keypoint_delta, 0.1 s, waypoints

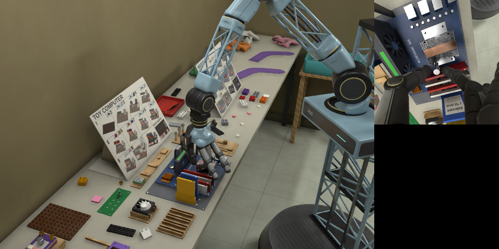R 58 949 1336, 0 100 0, 72 0 -70, 22, tips 0 -24 176, 30 125 157, 0 22 178, -30 118 163. Camera 1015, 1 50 87, 100 -1 0

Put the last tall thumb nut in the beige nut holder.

R500499500503500498497500504t500500500i500500500m500500500r500507494
